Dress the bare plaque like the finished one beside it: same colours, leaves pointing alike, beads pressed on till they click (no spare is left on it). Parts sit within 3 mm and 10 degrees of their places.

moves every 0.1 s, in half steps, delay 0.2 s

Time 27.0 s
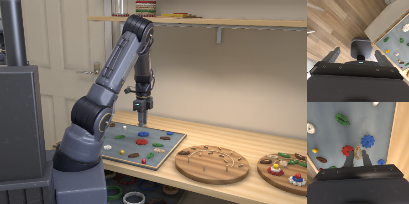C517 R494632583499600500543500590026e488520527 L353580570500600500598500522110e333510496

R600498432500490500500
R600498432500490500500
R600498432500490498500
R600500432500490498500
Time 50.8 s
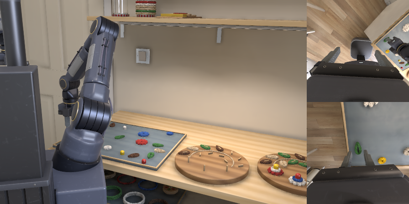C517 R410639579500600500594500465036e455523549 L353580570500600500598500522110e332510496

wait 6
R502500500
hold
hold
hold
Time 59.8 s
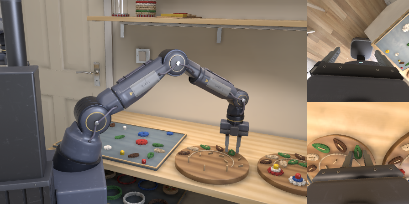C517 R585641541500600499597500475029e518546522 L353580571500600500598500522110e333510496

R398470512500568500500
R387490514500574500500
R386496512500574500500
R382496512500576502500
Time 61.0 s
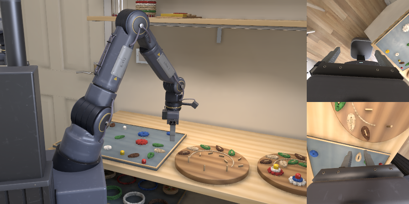C517 R520632548501600500484500401036e482513514 L353580570500600500598500522110e333510496

R480526500500514500500
R498518498
hold
hold
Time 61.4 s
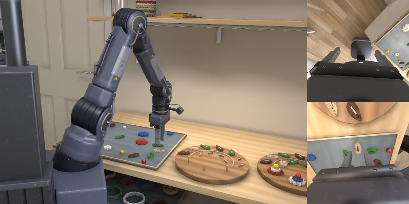C517 R510637550500600500460500408036e482514516 L353580571500600500598500522110e333510496

hold
hold
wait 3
R496518499
R494536501500502500500
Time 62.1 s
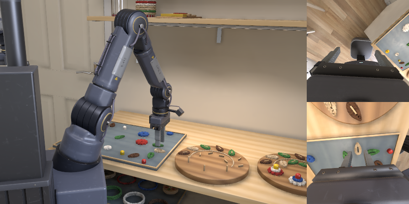C517 R510639550500600500460500408036e482514518 L353580570500600500598500522110e333510496

R496538499
R498528498
R499516496
R498506498502500500486
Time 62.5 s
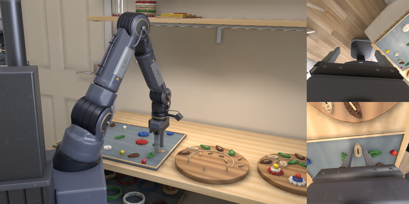C517 R509645550500600499459500409036e485517524 L353580571500600500598500522110e333510496

hold
R500498500
hold
hold
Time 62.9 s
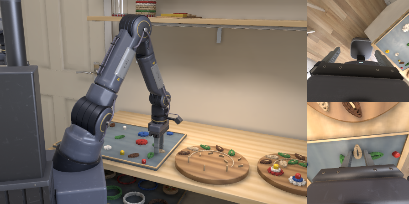C517 R509647550500600500459500409036e485518525 L353580570500600500598500522110e333510496

hold
hold
R500500498500500500494
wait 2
R499478496
R505454495500498500500
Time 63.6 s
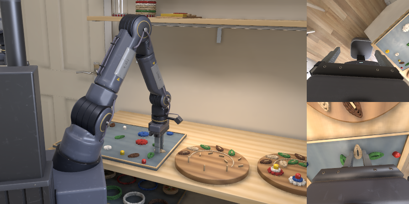C517 R509647550500600500459500409026e485518525 L353580570500600500598500522110e333510496

R530432489500486500500
R561428479500472500500
R592448468500458500500
R613476462498450500500
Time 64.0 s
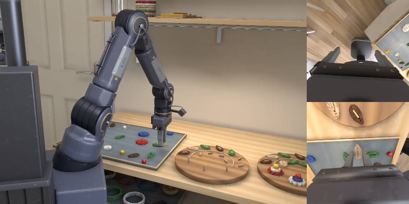C517 R516635548500600500469500405026e482513515 L353580570500600500598500522110e333510496

R621494461498446500500
R623498460500444500500
R623498458502444498500e558538516
R623498458502444498500e565544509
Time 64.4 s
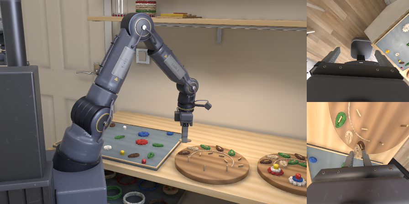C517 R538632541499600500502500400026e487516518 L353580571500600500598500522110e333510496

R619498461500446500500
R619500461500446500500
R619502461500444498500
R613508462502448498500
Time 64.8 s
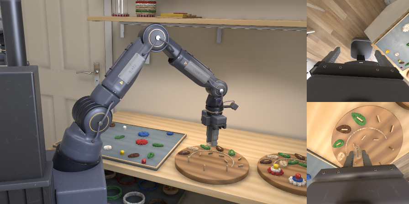C517 R565632533499600500542500409026e500526521 L353580570500600500598500522110e333510496

R588522470502460498500
R563534477500472498500
R531534491500484498500
R510526496
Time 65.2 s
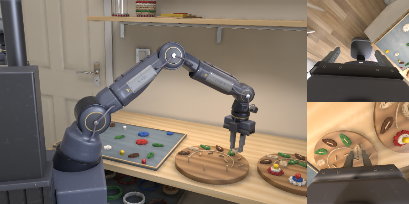C517 R588636526499600500571501430026e518544519 L353580570500600500598500522110e332510496

R498512500
hold
hold
R500498498
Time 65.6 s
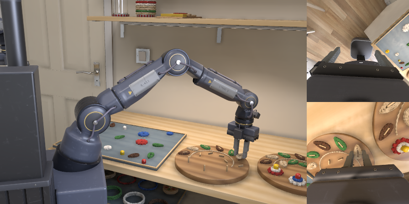C517 R589640526500600500573500431026e519547519 L353580570500600500598500522110e332510496

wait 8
R498502498500502500500
R498504498
R498506498500502500500
R498506498
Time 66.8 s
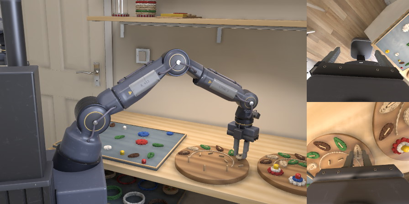C517 R589641526500600500572500431026e519547519 L353580570500600500598500522110e333510496

R498508498
R500508500
R500508498
R498504498
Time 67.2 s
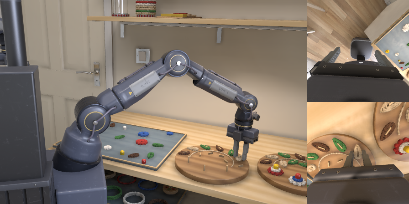C517 R589643526500600500572500430026e520548519 L353580570500600500598500522110e333510496

R498500498
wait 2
R500498498500500500510
R500498498500500500503
R498488498
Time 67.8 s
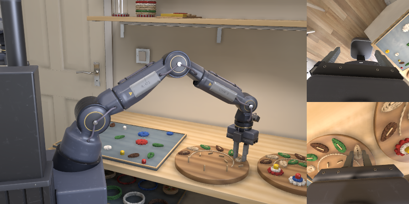C517 R589644526500600500572500430026e520548519 L353580570500600500598500522110e333510496

R496466499
R475448510502508498504
R440442527502522498500
R406450543500534500500
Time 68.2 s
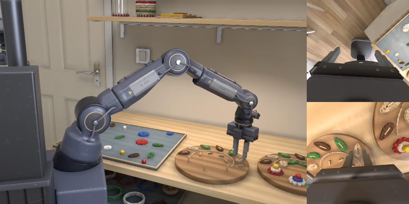C517 R588639526500600500571500430029e519547519 L353580570500600500598500522110e333510496

R389474550498540502500
R384492555500542500500
R382498555500542500500
R378498556500544502500
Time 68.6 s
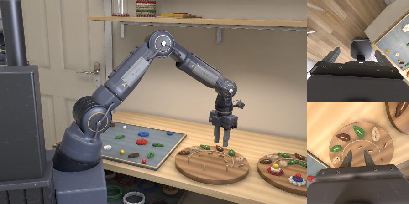C517 R568632536500600500551500414036e506531522 L353580570500600500598500522110e333510496

R381498553500544502500
R380498556500544500500
R380498556500544500500
R379500554500544502500
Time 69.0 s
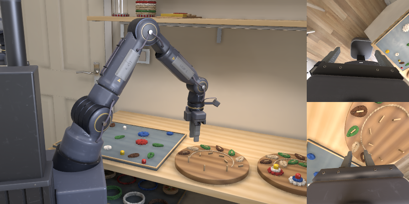C517 R539632550501600500517500402036e489519522 L353580571500600500598500522110e333510496

R381502553500542502500
R397508549500538500500
R421518536500530500500
R447526521500520502500
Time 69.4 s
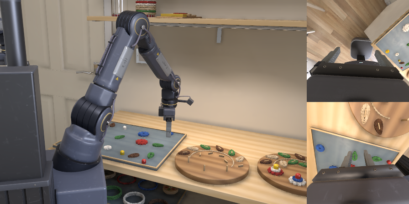C517 R517632560500600500490500400036e483515521 L353580570500600500598500522110e333510496

R477528508502510502500
R494522501
R500510498500500500500
R500500498
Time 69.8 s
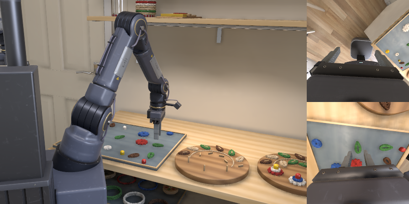C517 R508638564500600500478500403036e481516525 L353580571500600500598500522110e333510496

hold
hold
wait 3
R500518498
R500536498
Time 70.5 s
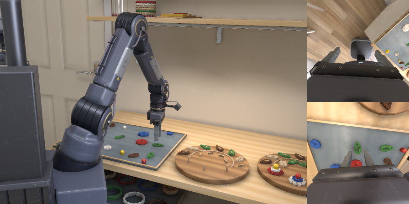C517 R508639564500600500478500402036e482517526 L353580570500600500598500522110e333510496

R498538498
R498528498
R499516496
R500506498500500500486
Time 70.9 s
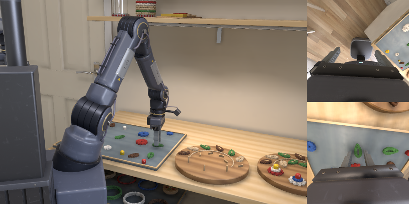C517 R507645565500600500478500402036e483519531 L353580571500600500598500522110e333510496

hold
hold
hold
hold
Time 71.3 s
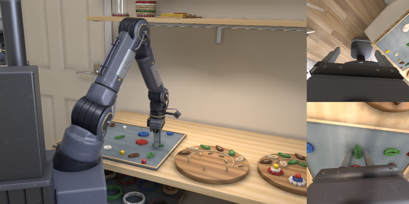C517 R508647564500600500478500402034e484521533 L353580570500600500598500522110e333510496

hold
R500498498502500500494
hold
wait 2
R500478498
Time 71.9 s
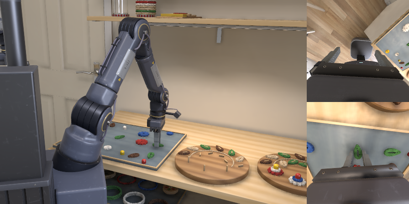C517 R508647564500600500478500402026e484521532 L353580570500600500598500522110e333510496

R505456493
R525434479500496500500
R548428463500490500500
R576448446500484500500
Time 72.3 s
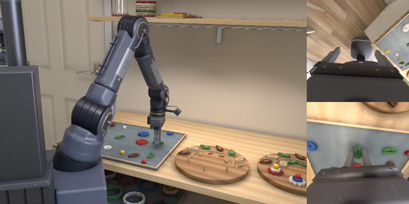C517 R508643564500600500478500402026e483518529 L353580571500600500598500522110e333510496

R596472432498482500500
R603492427498482500500
R605498427500480500500
R603498427500480498500
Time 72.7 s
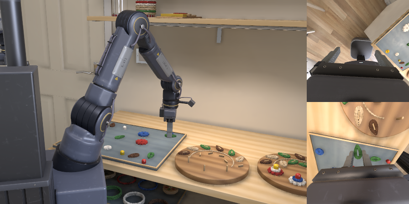C517 R526631552500600500490500401026e485516519 L353580570500600500598500522110e333510496

R603498427500480498500
R603498427500480498500
R605500425500478500500
R601500427500478500500
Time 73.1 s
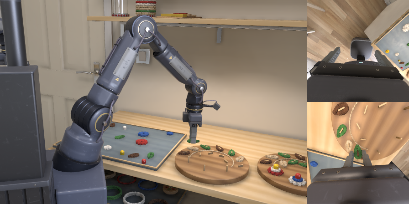C517 R546631539500600500502500400026e491520521 L353580570500600500598500522110e333510496

R599500430502480498500
R597502430502482498500e564552481
R592508433500482498500e565558476
R570522449500486498500
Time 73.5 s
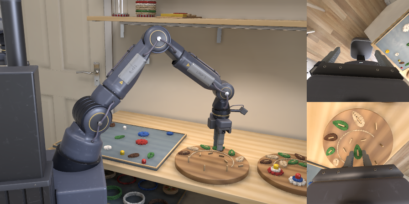C517 R569632523499600500518500402026e504529521 L353580571500600500598500522110e333510496

R550534463500490498500
R523534482
R505526493
R498512498
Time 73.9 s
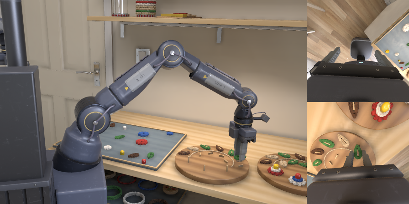C517 R586638512500600500529500404026e517542517 L353580570500600500598500522110e333510496

R498504500
hold
hold
hold
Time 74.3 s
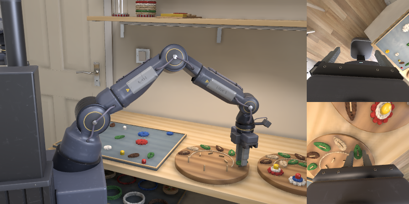C517 R586641512500600500529500404026e518543517 L353580570500600500598500522110e332510496

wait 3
R498500498
R498504498
R498506498
R498508498
R500508498
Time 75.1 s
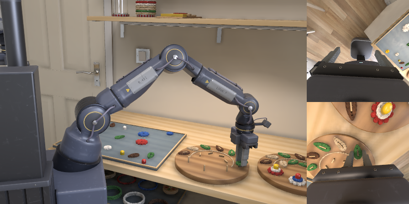C517 R586641512500600500529500404026e518544517 L353580570500600500598500522110e333510496

R500508498
R500506498
R498504498
hold
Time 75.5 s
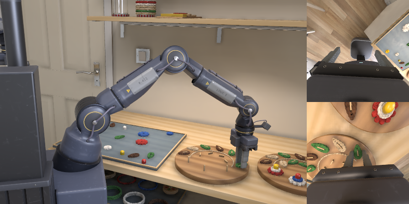C517 R586643512500600500529500404026e518545517 L353580570500600500598500522110e333510496

hold
R498498500500500500510
R498498500500500500503
R500494498
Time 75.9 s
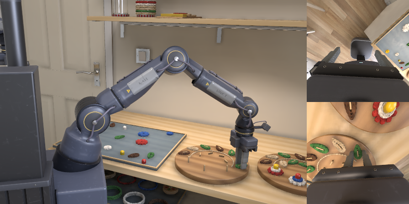C517 R586644512500600500528500404026e519545517 L353580570500600500598500522110e333510496

R498478498
R492458503500498500500
R468444526500488500500
R440444549500480500507
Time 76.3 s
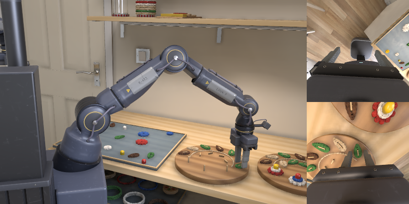C517 R585639512500600500529500404029e517542517 L353580570500600500598500522110e333510496

R416460567500474500500
R406484575500470502500
R401496582500468502500
R402498580500470500500
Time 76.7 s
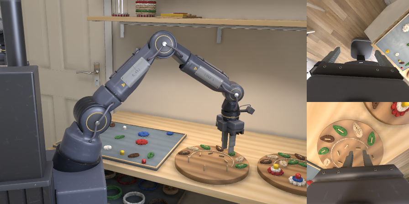C517 R572632524500600500543500410035e508532519 L353580570500600500598500522110e332510496

R404498580500470500500
R402498580500468502500
R400498580500468502500
R404498578500470500500
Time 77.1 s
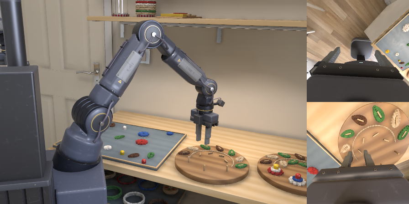C517 R548632544500600500566500425036e494521520 L353580571500600500598500522110e333510496

R401498582502468500500
R401498582502468500500
R404498578500470502500
R404498578500470502500
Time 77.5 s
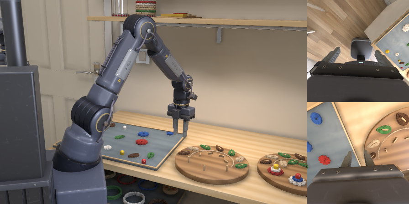C517 R529632559500600500580500440036e489518521 L353580571500600500598500522110e333510496

R402498580500468500500
R401498582500468500500
R401498582500468500500
R404500578500470500500
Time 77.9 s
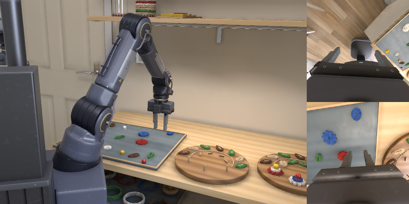C517 R505632579500600500593500463036e484518527 L353580570500600500598500522110e333510496

R402498580500470502500
R403498582502470502500
R404498580502468500500
R404498578500468500500
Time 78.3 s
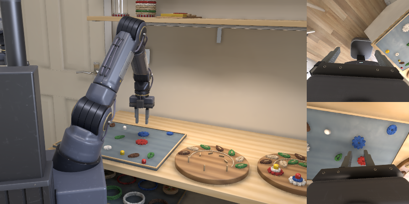C517 R487632595500600499598500483036e481521535 L353580570500600500598500522110e333510496

R400498580500468502500
R403498582502468500500
R404498580502470500500
R404500578500470500500
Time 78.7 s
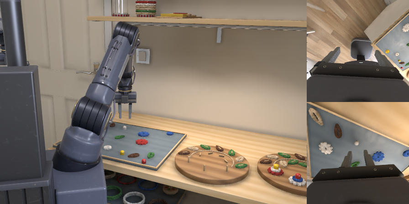C517 R463632615500600500600500510036e472528551 L353580571500600500598500522110e332510496

R404502578500470500500
R412504574502472500500
R428514561502476502500
R448526542500482502500
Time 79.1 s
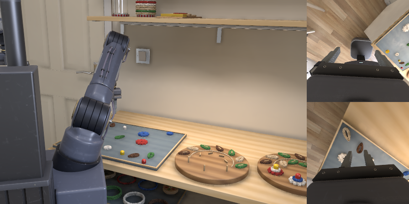C517 R442632632500600500595500532036e461539564 L353580571500600500598500522110e332510495

R473528521e488538526
R491524506502498500500
R502512498
R502504498
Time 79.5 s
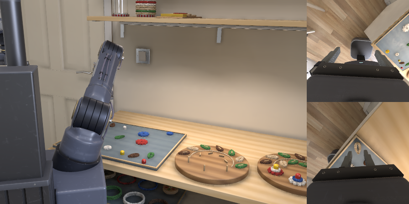C517 R435637638500600499592500539036e458546569 L353580571500600500598500522110e332510495

hold
hold
hold
hold
hold
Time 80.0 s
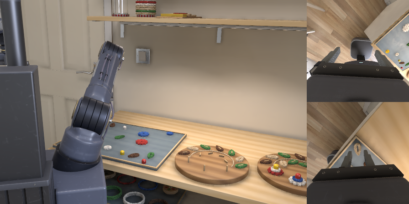C517 R435639638500600500592500539036e458547570 L353580570500600500598500522110e332509495

R501518496500500500495
R501536494
R501538494
R499528496500498500500
R498516498
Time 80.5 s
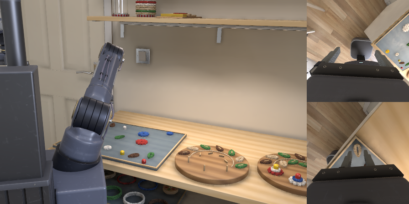C517 R436644637500600500592500539031e458549571 L353580570500600500598500522110e332509495

R498506498500500500491
R500500498
hold
hold
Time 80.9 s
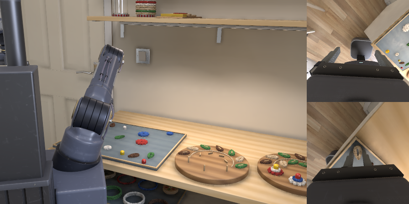C517 R435647637500600500592500540026e457551572 L353580570500600500598500522110e332509495

R500500498500500500494
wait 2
R500478498
R505454493
R524430475502504500500
R551426453500508500500
R575446432500512500500
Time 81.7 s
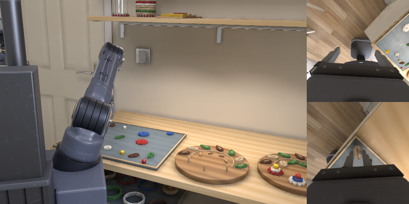C517 R436641636500600500592500539026e458548570 L353580571500600500598500522110e332509495

R589476417500514500500
R594492412498516500500
R594496412498516500500
R596498410500514500500
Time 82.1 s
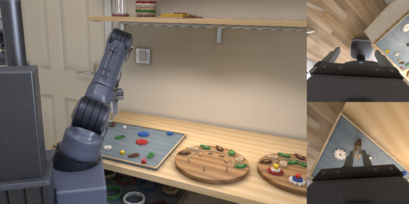C517 R453632621500600501595500531026e468533558 L353580570500600500598500522110e332509495

R596498410500516500500
R594498410498516500500
R596498410498516498500
R596498412500514498500
